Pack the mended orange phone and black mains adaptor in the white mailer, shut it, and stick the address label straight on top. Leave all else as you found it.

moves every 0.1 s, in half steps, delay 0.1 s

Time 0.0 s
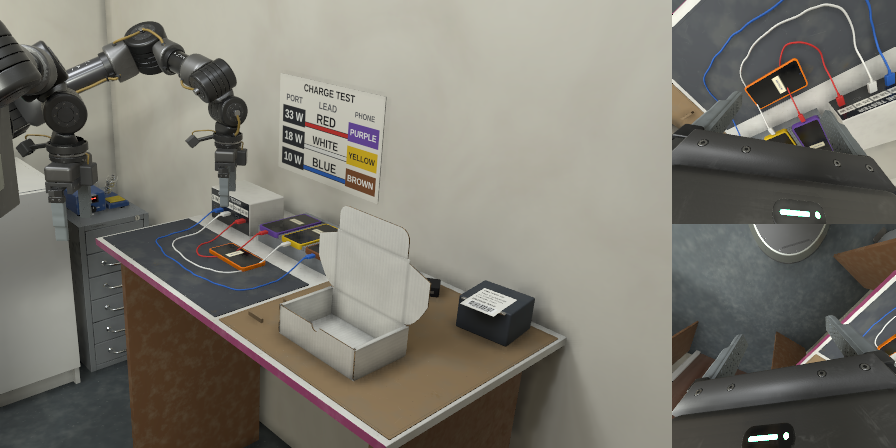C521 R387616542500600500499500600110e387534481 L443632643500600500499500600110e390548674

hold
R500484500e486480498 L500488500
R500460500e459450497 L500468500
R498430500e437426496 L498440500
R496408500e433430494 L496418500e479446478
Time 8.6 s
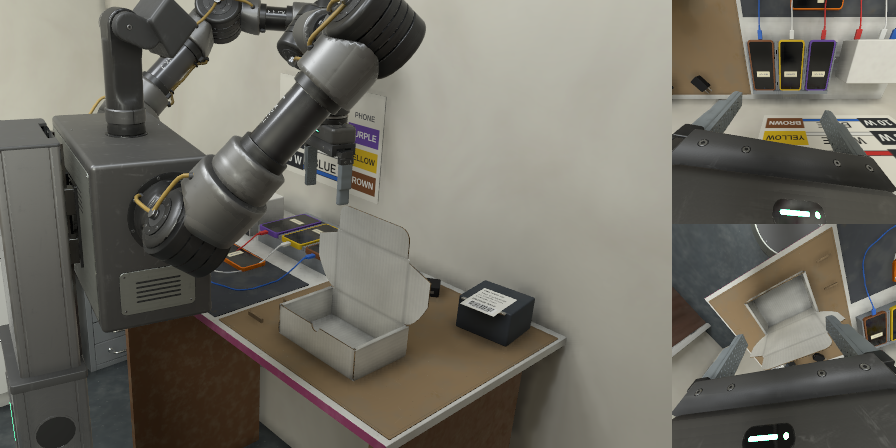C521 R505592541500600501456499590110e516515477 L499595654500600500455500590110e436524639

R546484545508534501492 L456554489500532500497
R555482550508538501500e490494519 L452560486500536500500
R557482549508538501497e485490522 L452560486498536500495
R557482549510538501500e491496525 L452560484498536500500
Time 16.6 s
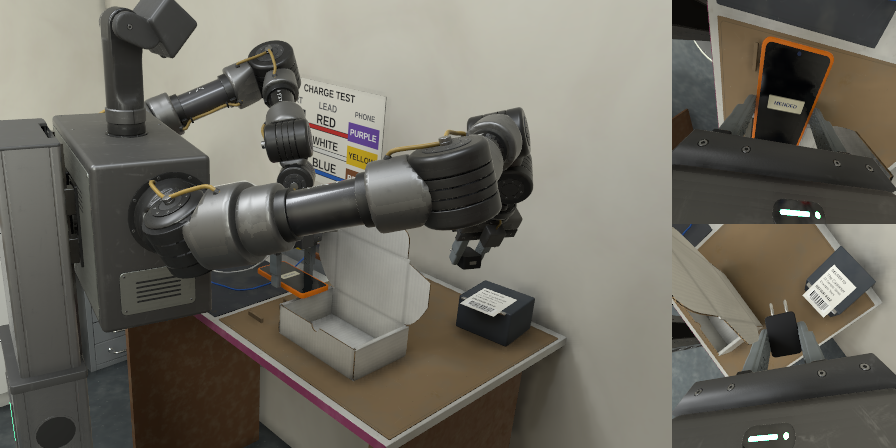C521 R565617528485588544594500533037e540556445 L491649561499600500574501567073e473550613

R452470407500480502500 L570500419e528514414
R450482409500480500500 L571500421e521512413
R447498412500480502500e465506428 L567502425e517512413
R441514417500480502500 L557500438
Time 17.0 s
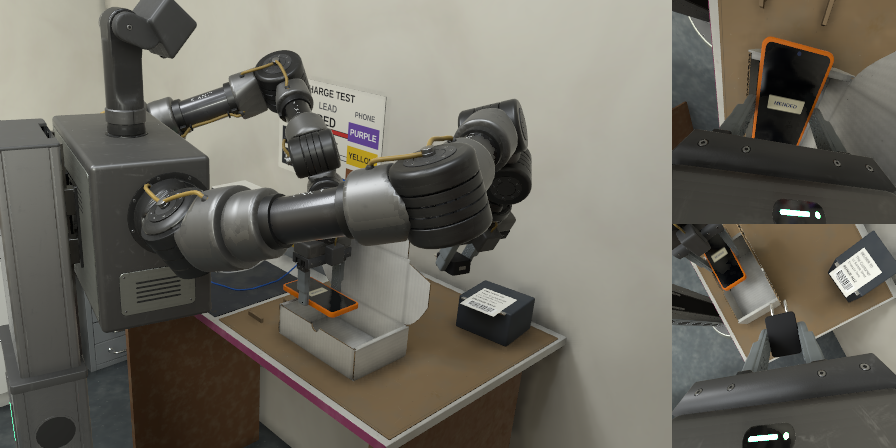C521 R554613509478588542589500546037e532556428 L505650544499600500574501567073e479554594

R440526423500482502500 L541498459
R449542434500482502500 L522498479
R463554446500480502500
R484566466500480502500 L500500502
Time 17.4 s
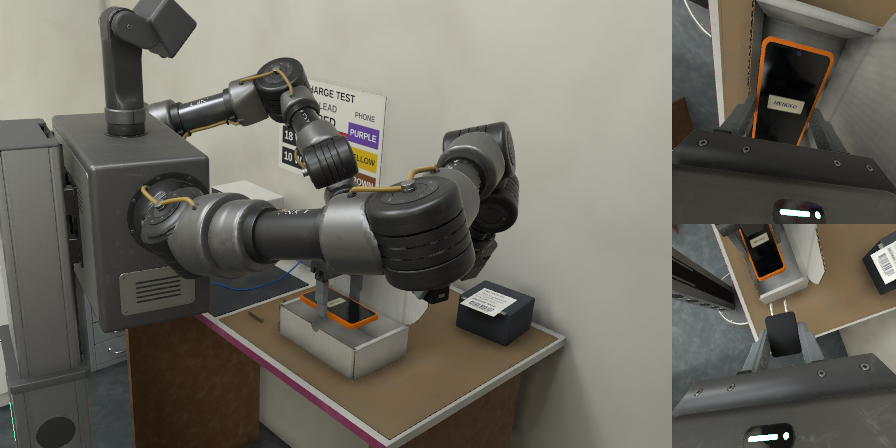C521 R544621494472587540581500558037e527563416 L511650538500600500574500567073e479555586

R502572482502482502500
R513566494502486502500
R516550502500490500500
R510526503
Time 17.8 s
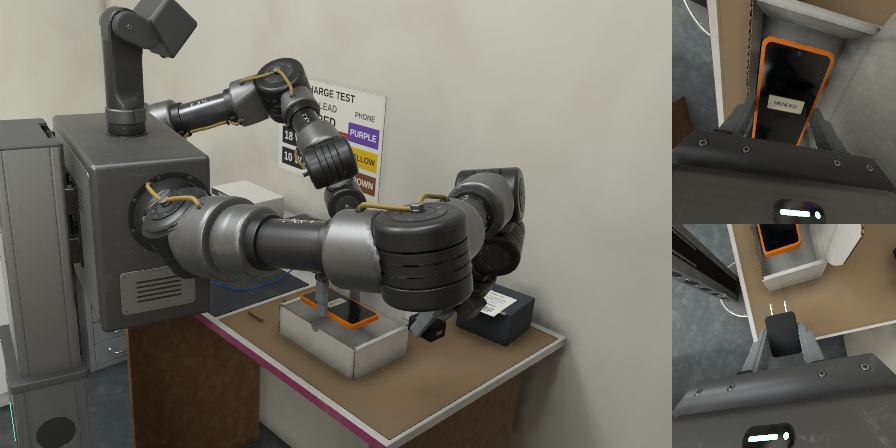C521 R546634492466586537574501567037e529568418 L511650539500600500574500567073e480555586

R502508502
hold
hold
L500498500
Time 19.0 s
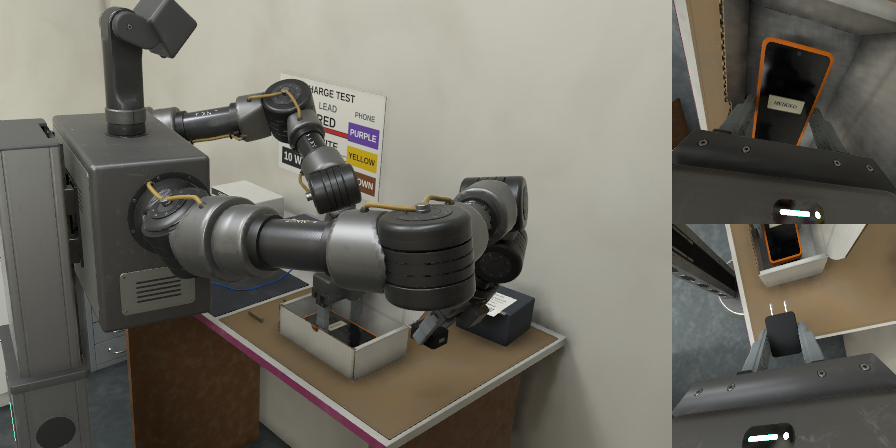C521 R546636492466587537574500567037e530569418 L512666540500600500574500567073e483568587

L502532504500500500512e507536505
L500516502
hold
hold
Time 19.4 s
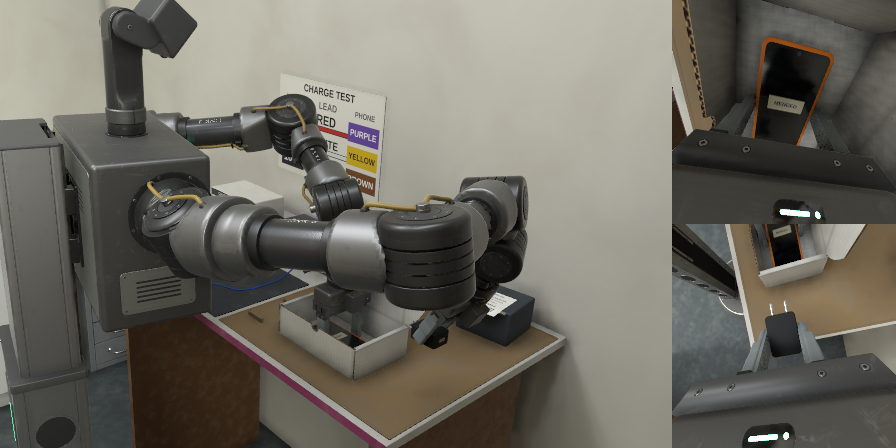C521 R546636492466587537574500567037e530568418 L513670541500600500574500567085e484573588

hold
hold
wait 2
R486502518e502498504 L498474498
R470508538502500500500e505498511 L498446496
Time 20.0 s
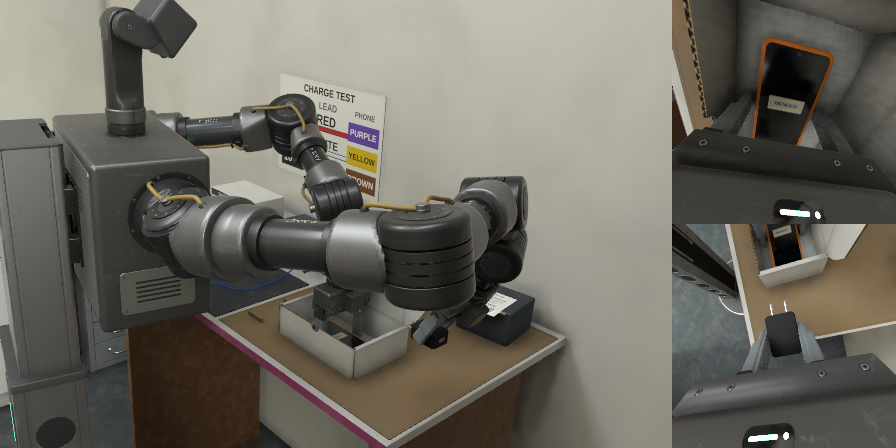C521 R546636493466587537574500567037e530568418 L513670541500600500574500567085e484571588

R455512558e510498517 L494418497
R444514571 L490406501500502498494
R439516578 L480412519497510494500
R437518580 L466426536495520489487
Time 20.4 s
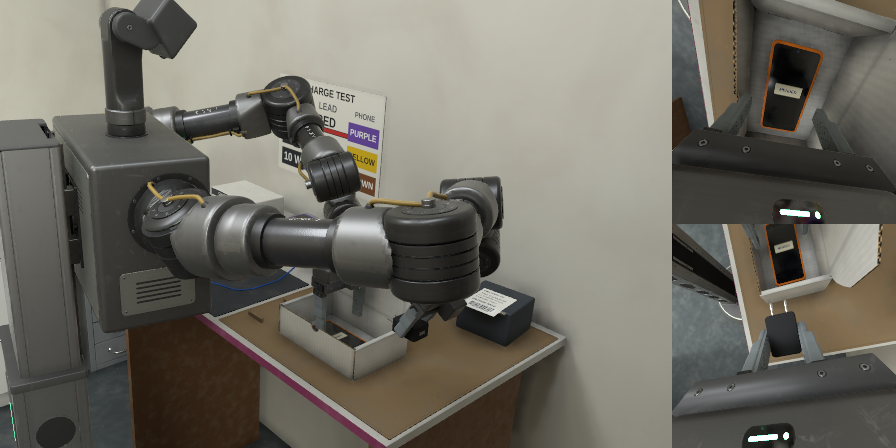C521 R537639505466587537574500567037e534568424 L511652540502600499575499566081e480559592

R436518585 L458440554494528485500
R436516585 L453446560492532483493e460448598
R436516585 L451448563492534483500
R436516583e532496581 L449448561492534483493
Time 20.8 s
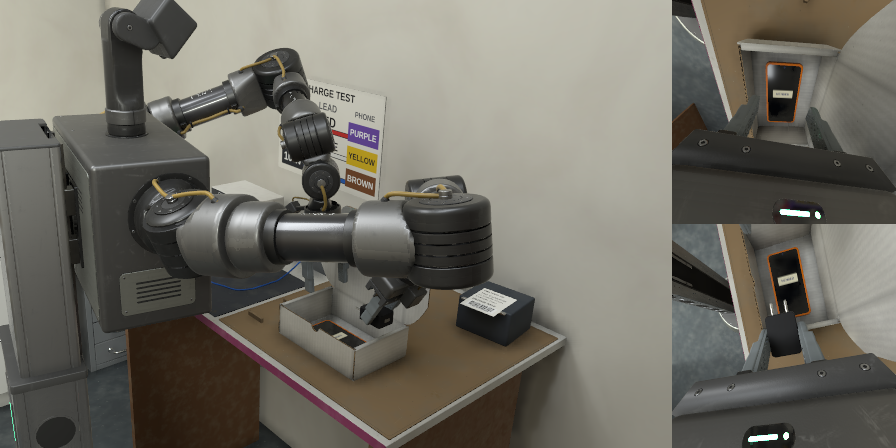C521 R523643522466587537574500567037e540569437 L502640551513599493587492550065e472548613

R437518578e529498585 L451450559492532483500
R443518576e527504585 L451448561492532483493
R453514562e519504574 L449448561494532483500
R465508545e511504557 L449448561494532483493
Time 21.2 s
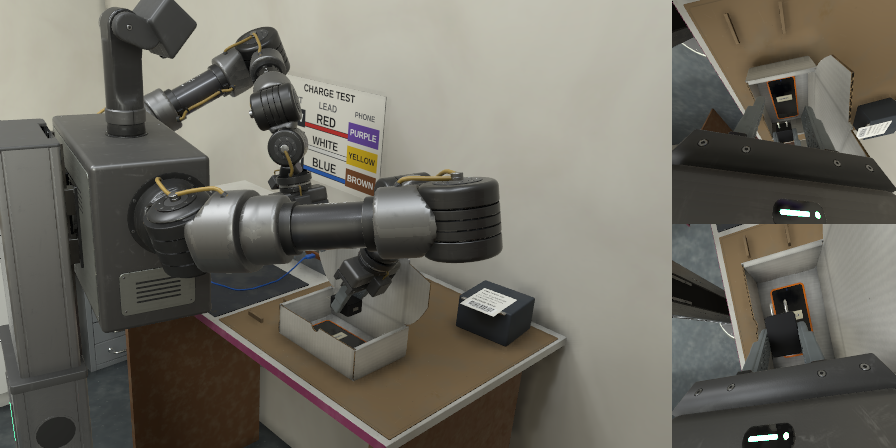C521 R510647539466587537574500567037e546569455 L491627566524595482595481526051e458542634

R481504523e506502530 L451448559492532481500
R493500507e501500510 L451448557492532483493
L451450557492534483500
L452452554494532483497
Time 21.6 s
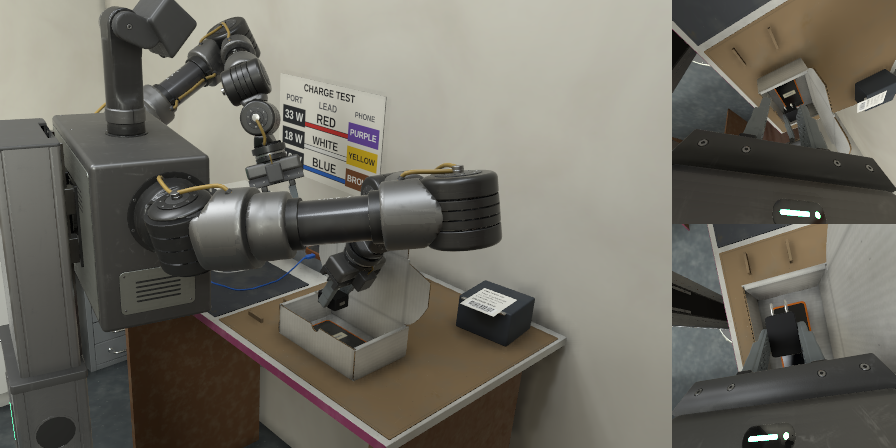C521 R508647543467586538574500567037e546569458 L481618576531591472595470507037e436542655

R500500500 L461460545494524487500
L472470532499524488500
L486484516512546480500
L497496504527572470500e489506507
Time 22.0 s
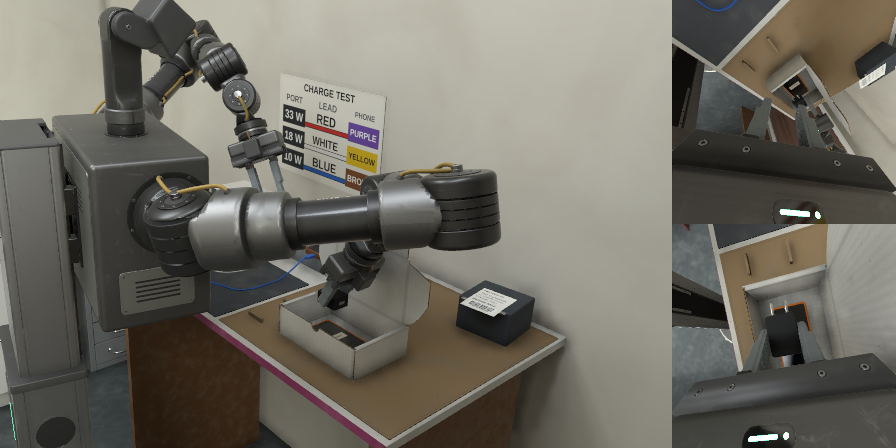C521 R507647543467586537574500567037e546569458 L474610585534586463590459488034e420546666

L502500500534586464500
L502500498535588461500
L500500500535590461500
L498500500535590461500e504504500
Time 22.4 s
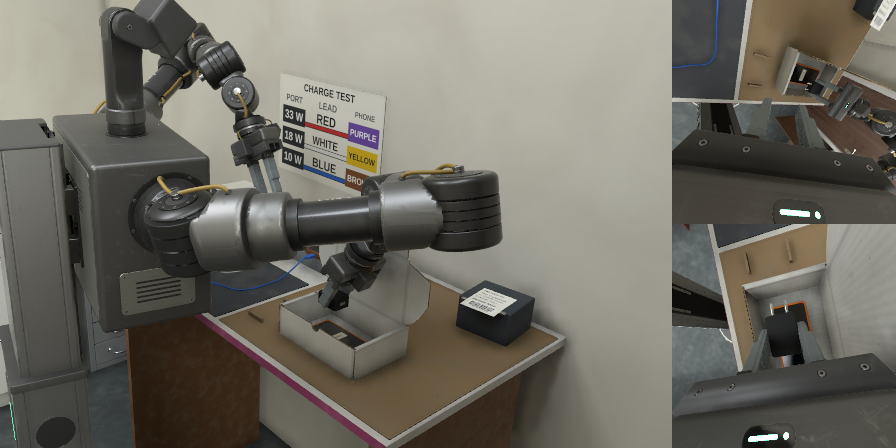C521 R508647542466586538574500567037e546569458 L474610585534586463544450425034e421547666

L500500500533588462500
L500500500535590461500
L500500500535590461500
L500500500535590461500e502502500
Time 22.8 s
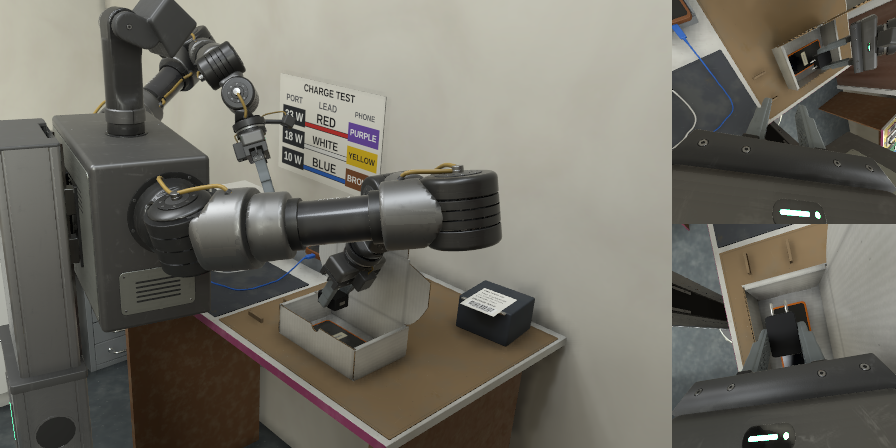C521 R508647542467586538574500567037e546569459 L474610585534586463485466407034e422549667

L500500500535588461500
L500500500532584464500
L500500498521554477500
hold
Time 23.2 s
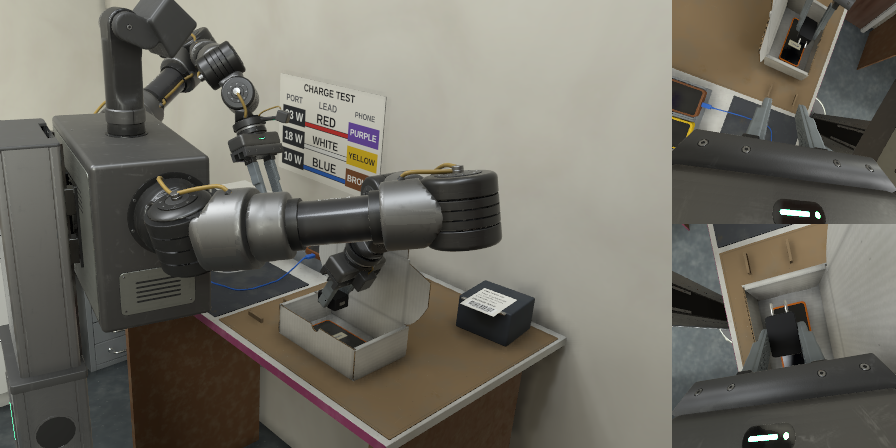C521 R508647542467586538574500567037e546569458 L474610585534586463427499432034e423550667

hold
L500500500500500500500
hold
hold
R502516502
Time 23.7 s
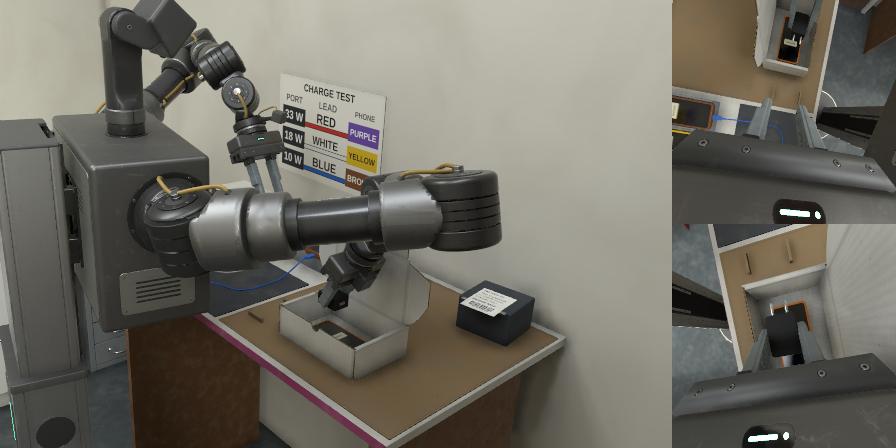C521 R508647542467586538574500567037e546569458 L474610585534586463426500433034e423550666

R504532501
R504542501
R506546503
R504548503
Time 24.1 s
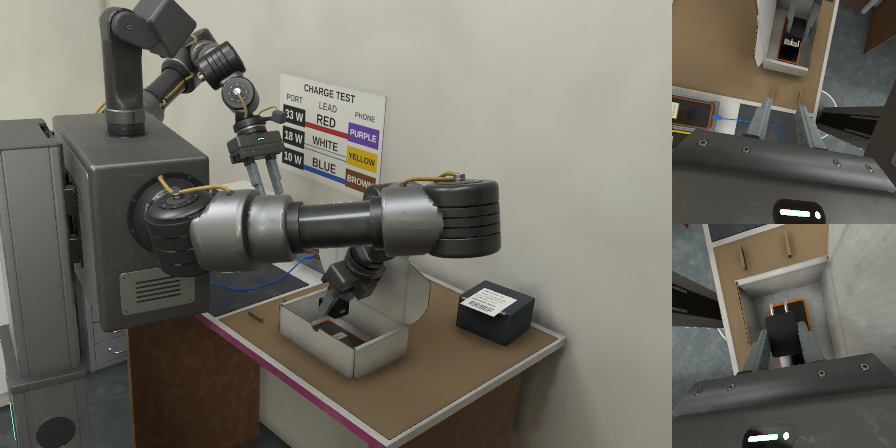C521 R509655543466586537574500567037e548575460 L474610585534586463426500433034e423550666

R504546503
R504542501
R504536501500500500512e503518508
R504520501
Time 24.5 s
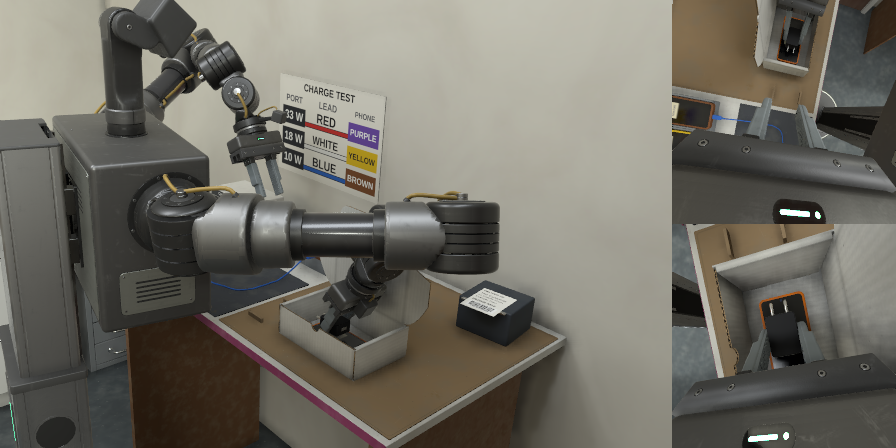C521 R509665543466586537574500567037e549581462 L474610585534586463426500433034e423550666

R502506500 L498500500
hold
hold
R500500500
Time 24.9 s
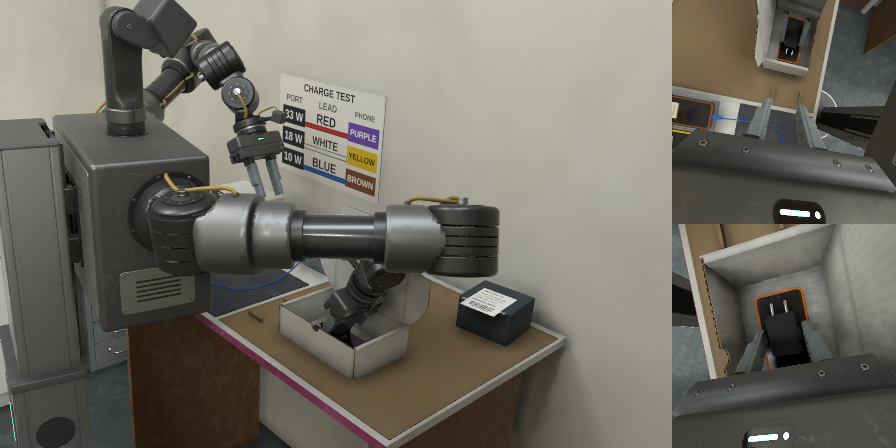C521 R510665543466586537574500567049e549581462 L474610585534586463426500433034e423550667

hold
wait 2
R498476498
R496452497
R495426495500502500500
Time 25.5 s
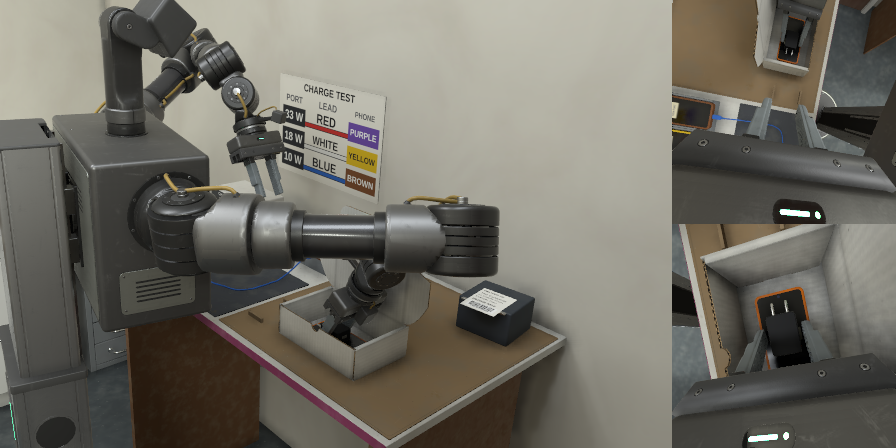C521 R509661543466586537574500567049e548578461 L474610585534586463426500433034e423550667

R497414490499504504497
R501410480497512510500
R506418471498520518500e480462434
R512424466497526523497e477470426
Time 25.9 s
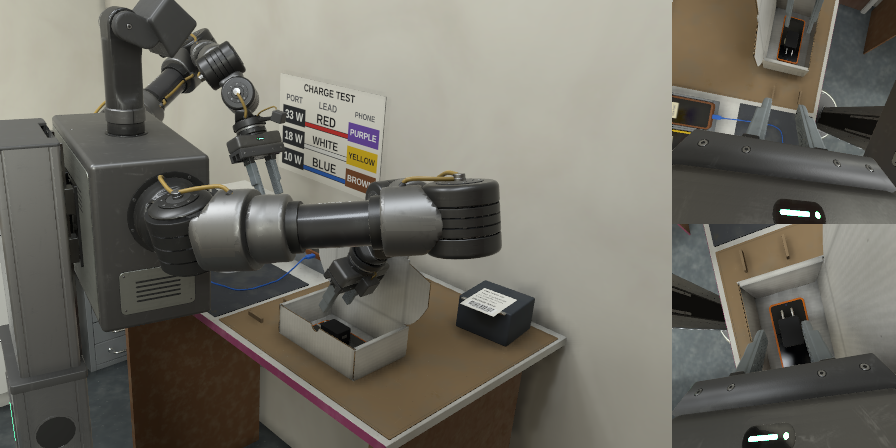C521 R509645540465585539578504562046e545568452 L474610585534586463426500433034e423550667

R516424464497528525495e473478427
R518426466495528525500
R522428467495526525497
R527430470495526525500
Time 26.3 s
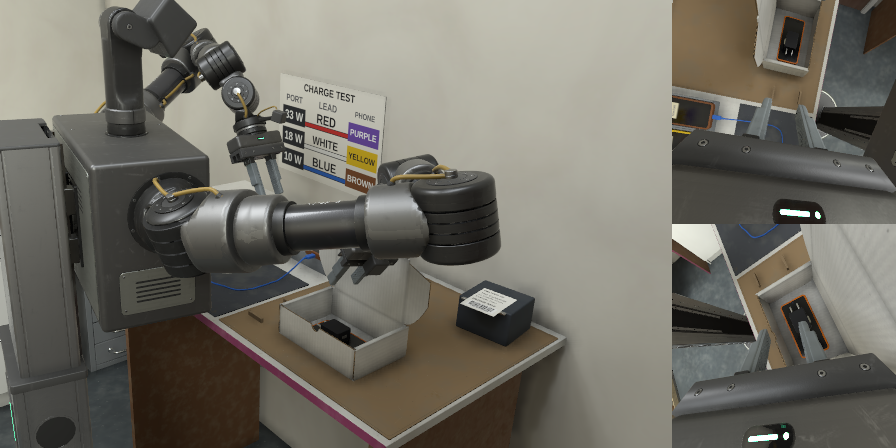C521 R514627532458579545588522543038e539565437 L474610585534586463426500433034e423550667

R533432472495526523497
R537436473495524523500
R539440477495522523500
R534452482497518521500
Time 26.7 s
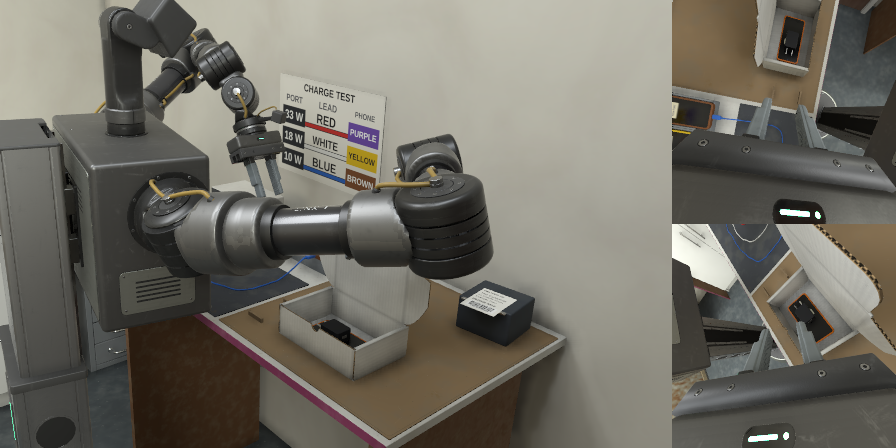C521 R520615527455574550589536527035e535564428 L474610585534586463426500433034e423550667

R527464487494520519500
R513482494476540531500e495494495
R504494500458562548500e500496500
R500500500449576557500
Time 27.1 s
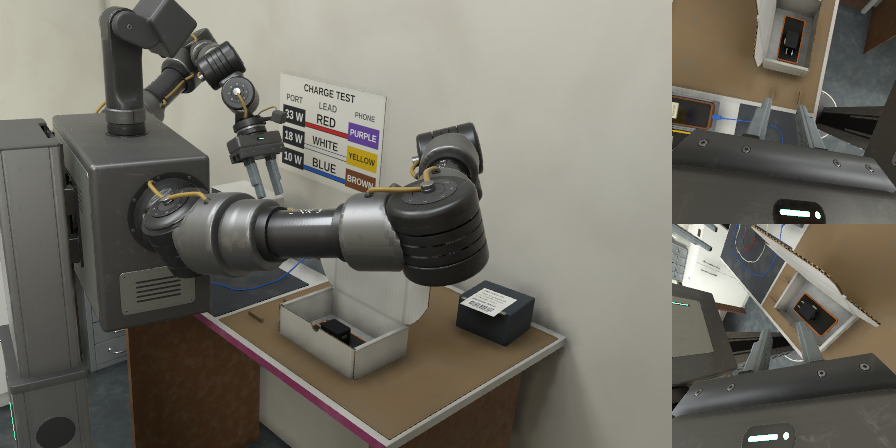C521 R525608524452571553580560492035e534563426 L474610585534586463426500433034e423550667

R500500500447578559500
R500500500447578559500
R500500500447580559500
R500500500447580559500e500502498
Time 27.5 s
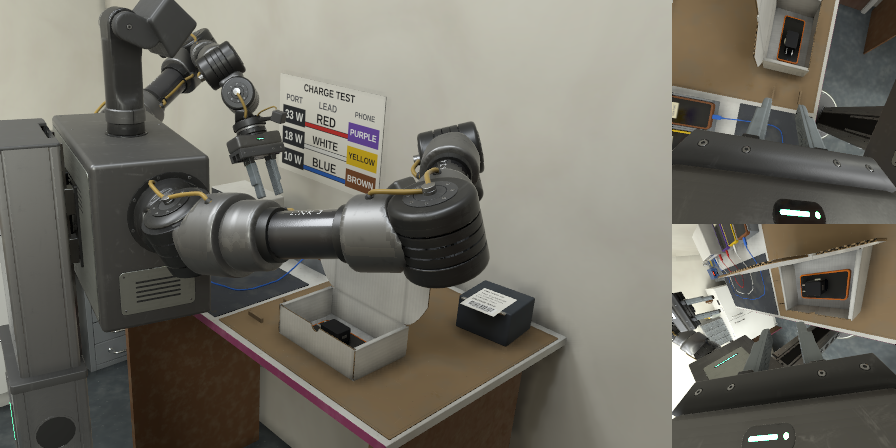C521 R525608524452570552536570439035e534565426 L474610585534586463426500433034e423550667

R498500500447580559500
R498500500447578559500
R500500500447578559500
R502500500447580559500
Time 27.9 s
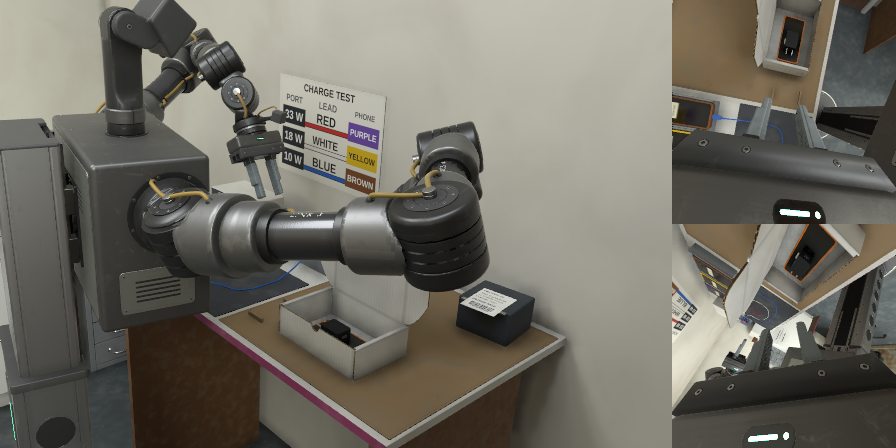C521 R525609524452570553467541415035e534566426 L474610585534586463426500433034e423550667

R500500500449576557500e500500500
R498500500468548536500
R498498500488518514500
R500500500
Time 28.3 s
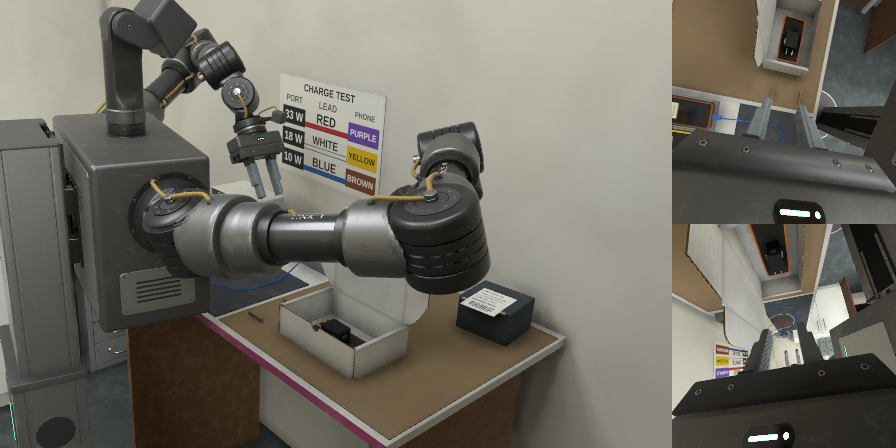C521 R525609524453571553426501433035e534566426 L474610585534586463426500433034e423550667

hold
hold
B496500495
B483500481
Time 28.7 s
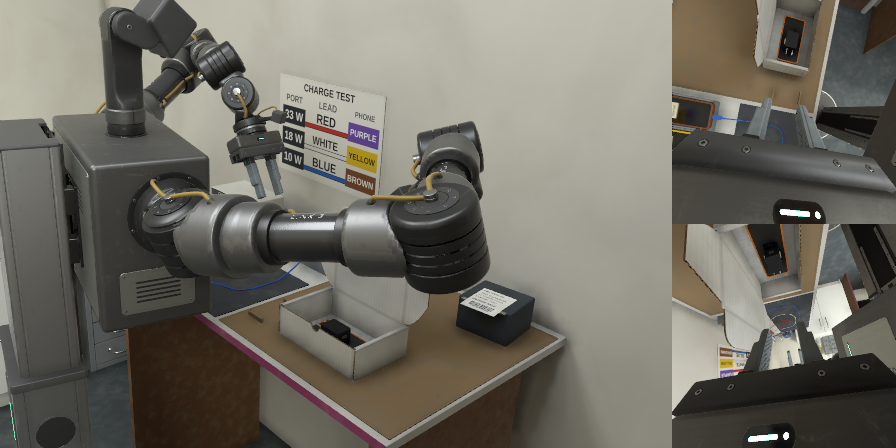C521 R525609524453571553426500433035e534566425 L474610585534586463426500433034e423550666

L498498496 B468501464
R491496489 B457502451
B457502450
B464501460
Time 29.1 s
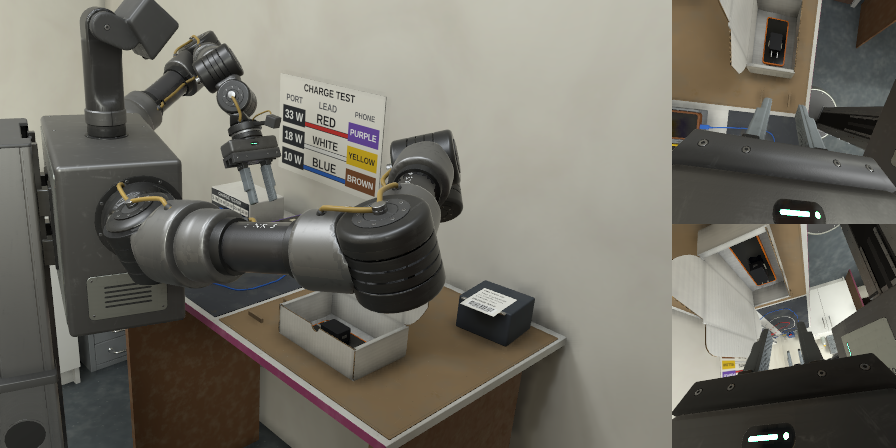C521 R511609504459571558419500442035e505566402 L468610570529586459418500442034e427550656

B479501478
hold
R512504513
hold
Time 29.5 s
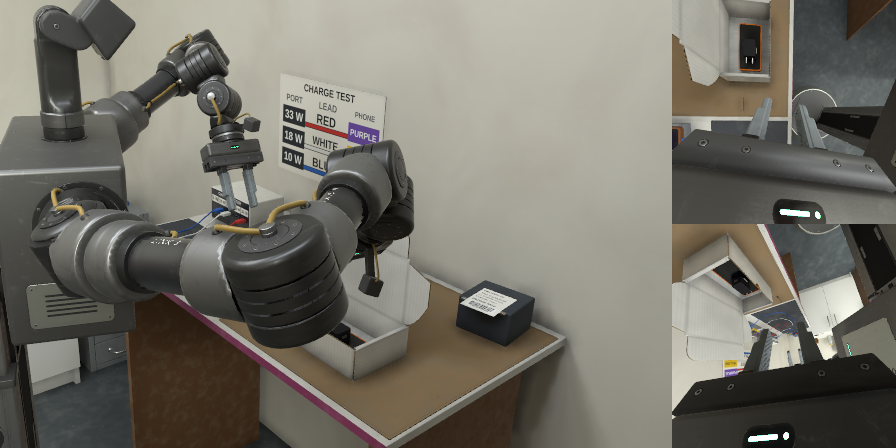C521 R504609495462571560415500447035e496566396 L464610564527586457415500447034e428550652

hold
hold
hold
hold
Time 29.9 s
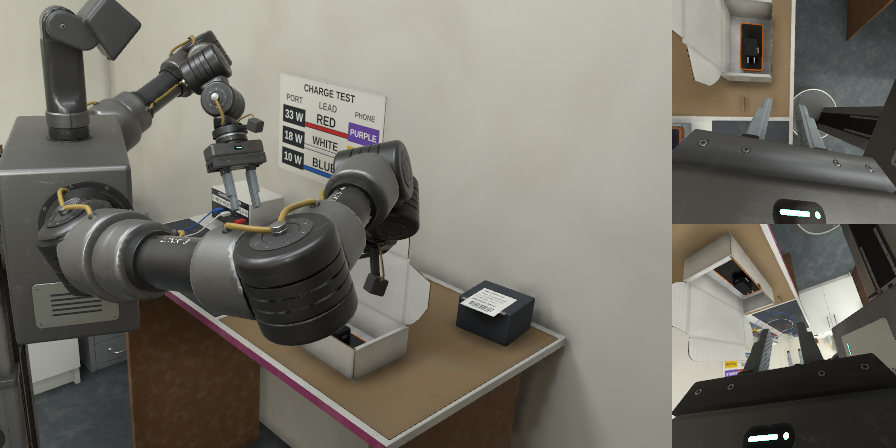C521 R503608494463571560415500447035e496566396 L463610563527586458415500447034e428550652

hold
hold
hold
R500480502500498500500 L517504508500498500500
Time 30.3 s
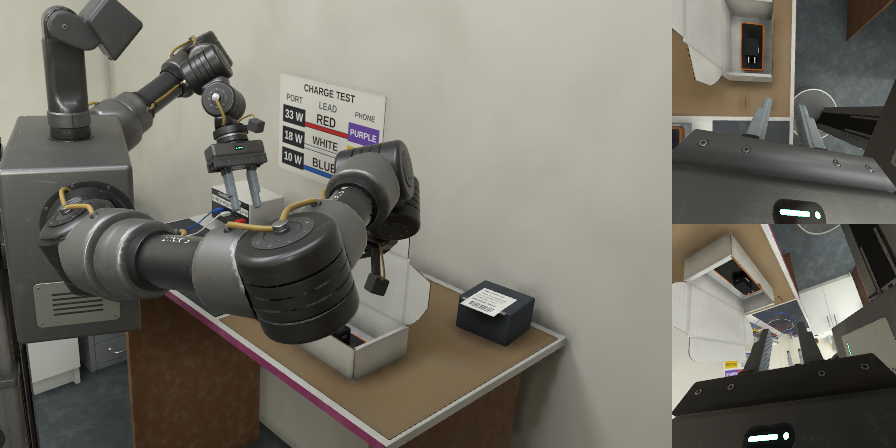C521 R504609495462571560415500447035e496566396 L464610563527586458415500447034e428550652

R505462507 L541512519500494500500
R517456524500496500500 L564520530500490500500
R529460539500492500500 L579524536500488500500
R543474557500492500500 L588526539500488500500
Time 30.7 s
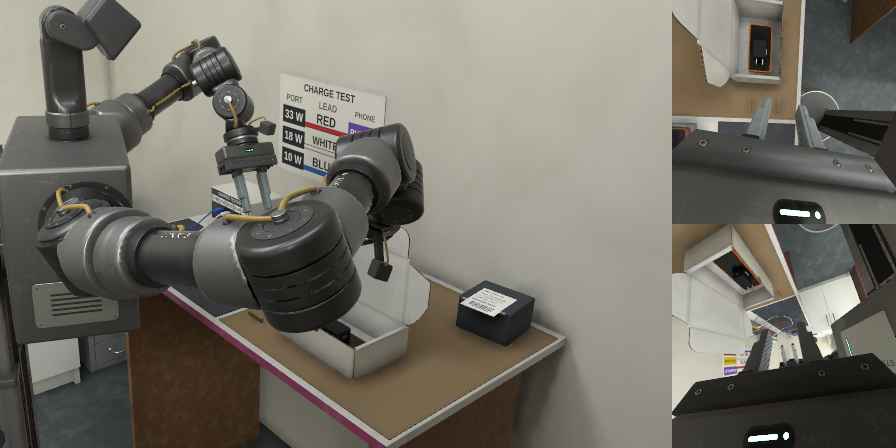C521 R507600499460571559417500444035e499561402 L476613568529587459419500442034e430555653

R555488572500492500500 L592526541500488500500e518524498
R560498579500494500500 L590524541500488500500
R561500581500494500500 L583522538502488498500
R561502581500494500500 L568520532502490498500
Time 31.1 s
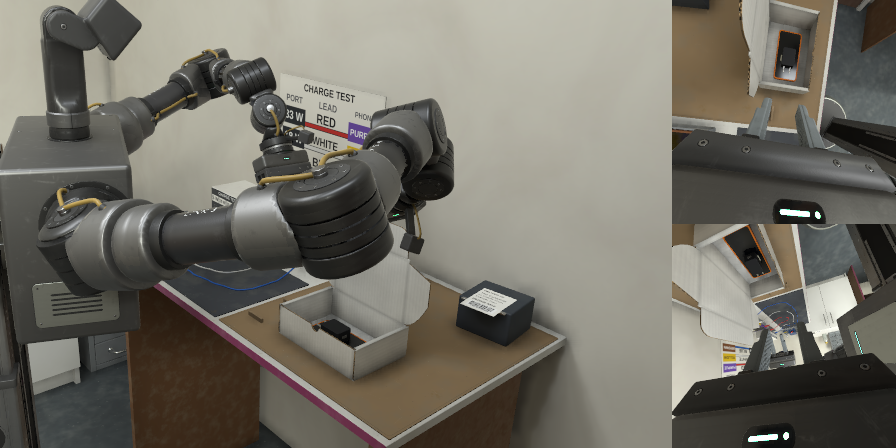C521 R517599512457570557420500440035e508556422 L492618576531587461423499436034e435560652

R561500581500494498500 L549514522500492498500
R562500581500494498500 L526506513500494498500
R561502581500494498500
R553512570500494500500
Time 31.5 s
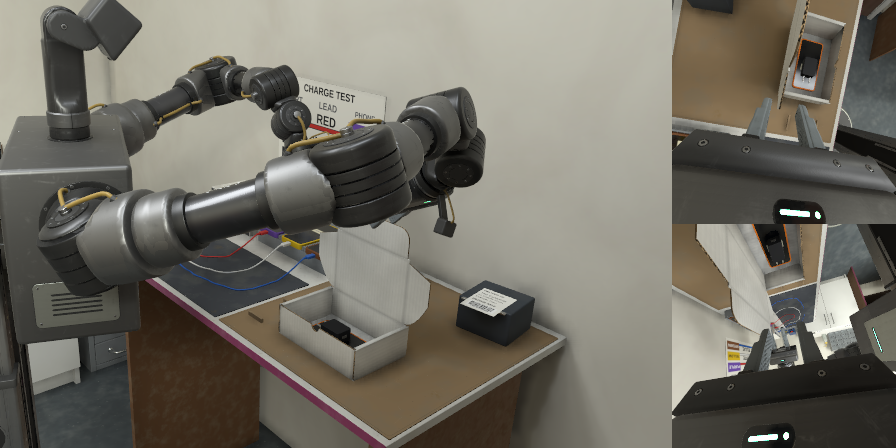C521 R530599529455571554423500436035e512551448 L501621580534587463426500432034e437562651

R541524555500494500500
R526536533502494498500
R514538514 L502500498
R506524501
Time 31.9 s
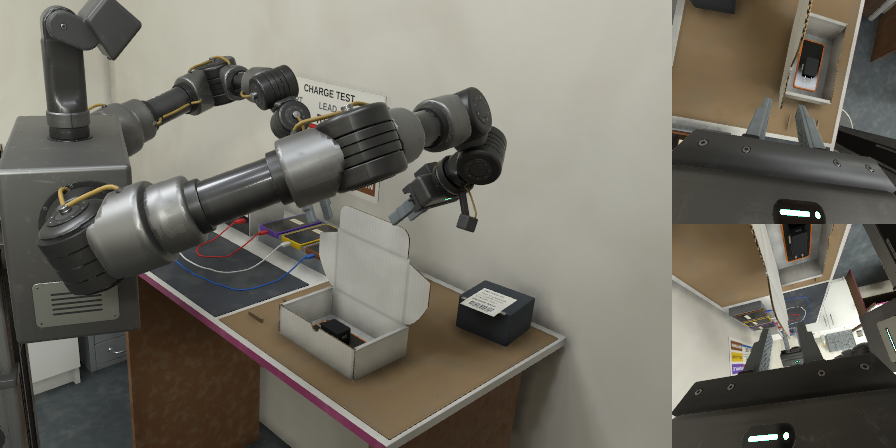C521 R537604540452571552426500432035e513553463 L501621580534586463426500432034e437562651

R500508498500500500500
hold
hold
hold
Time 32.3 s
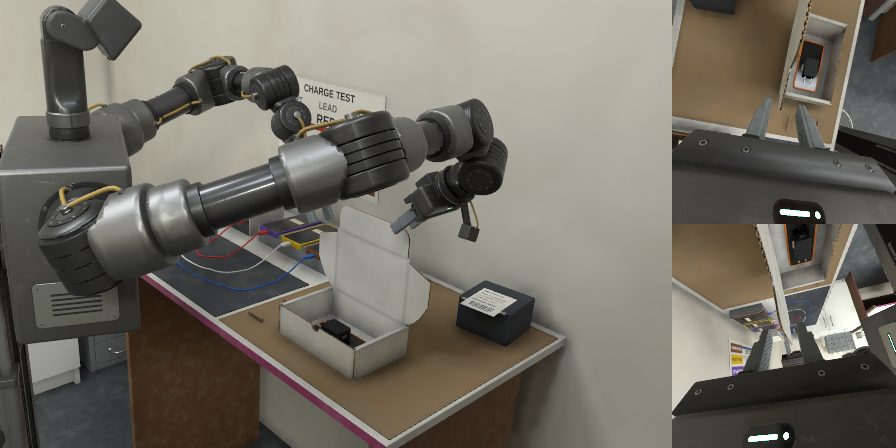C521 R538606540452571552426500432035e514554463 L501621580534586463426500432034e437562651

R498518502
R495534507
R493542509
R495538509500502500500
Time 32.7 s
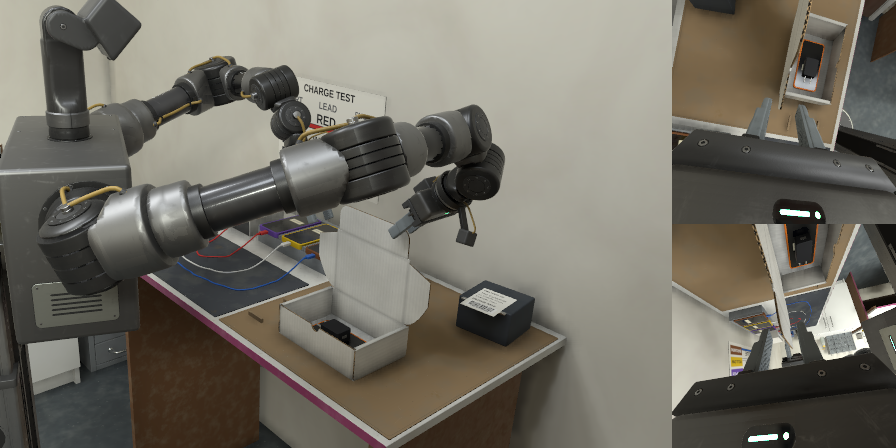C521 R537611541452571552426500432035e515557462 L501621580534586463426500432034e437562651

R495524505
hold
R500500500
R500498500500500500465
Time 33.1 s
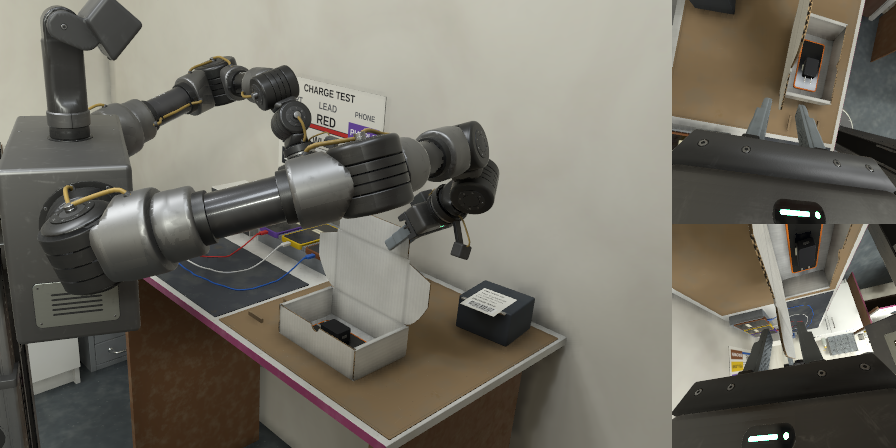C521 R536615541453571552426500433035e516560461 L501621580534586463426500432034e437562651

hold
hold
R500500500
hold
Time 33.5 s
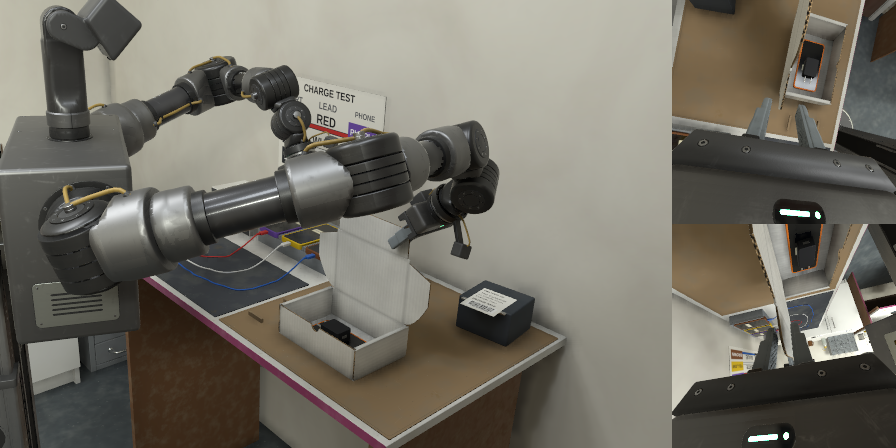C521 R536615541453571552426500433003e516560461 L501621580534586463426500432034e437562651

hold
R498500500502500498500
R493502495511500489500e502504451
R489502489520500479500
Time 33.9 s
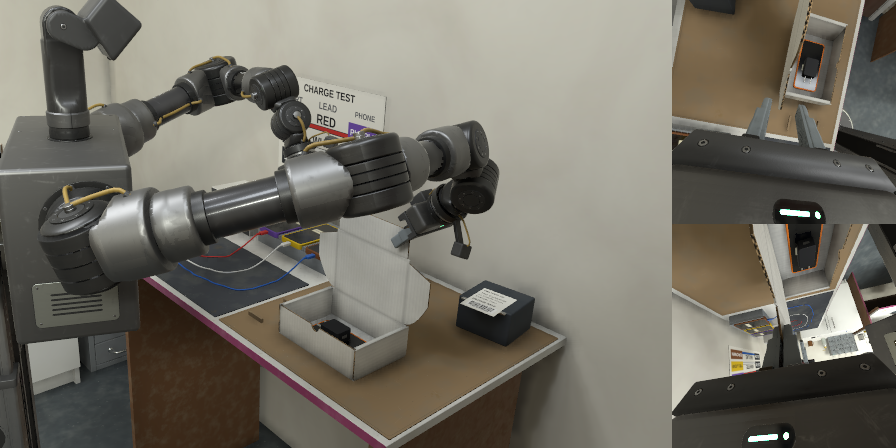C521 R536615541453571553426502433002e516560458 L501621580534586463426500432034e437562651

R486504486525502473500
R486504486527502472500
R488504487527500472500
R488506487527500472500
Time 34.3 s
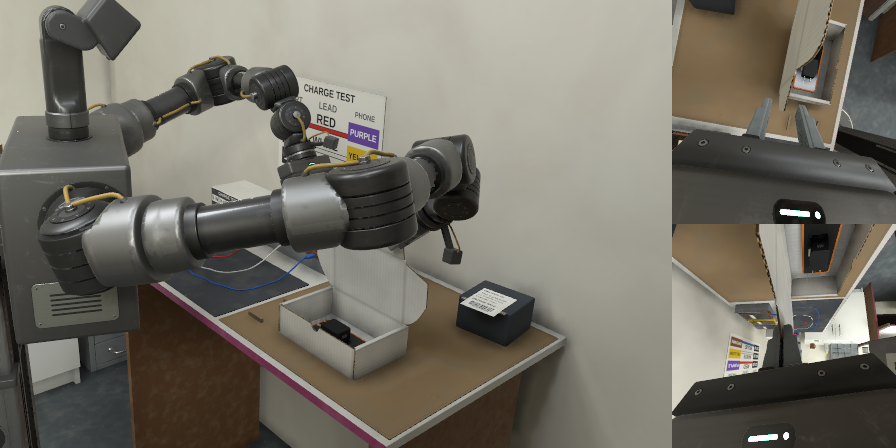C521 R533616539467568565429527435002e516566438 L501621580534586463426500432034e437562651

R488506487527500472500
R486508488527500472500
R488508487527500472500
R489508489527500470500 L500500500
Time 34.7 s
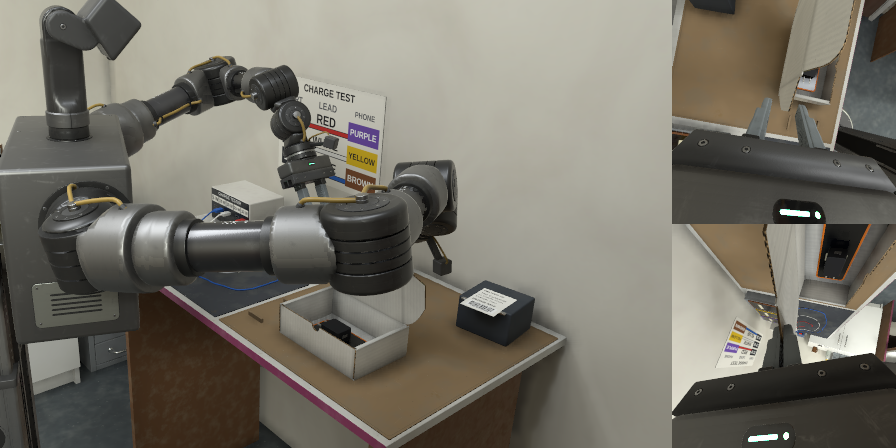C521 R530617536479561577437551442002e513573424 L501621580534586463426500432034e437562651

R489510489527500470500
R489510489527500472500
R489512489527500472500
R489512489527500472500
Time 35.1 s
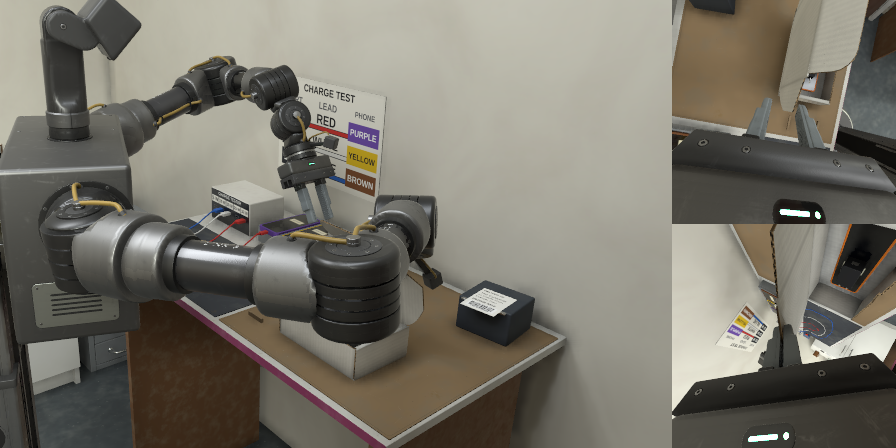C521 R528618534491549587449573454002e510581413 L501621580534586463426500432034e437562651

R489512489527500472500
R489512491527498472500
R489514491527498472500
R489514491527498472500e480542472
